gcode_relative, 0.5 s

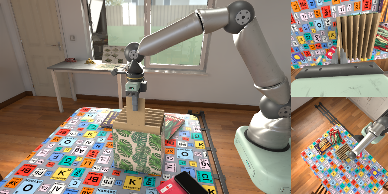R 598 45 354, 0 0 -100, -6 -100 0, 5. Base. Camera 462 686 691, 13 -90 -40, -99 -15 0

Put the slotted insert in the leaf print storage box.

G91 G1 X-0.5 Y0.1 Z-74.4 A0.0 B0.0 C0.0 S0.0
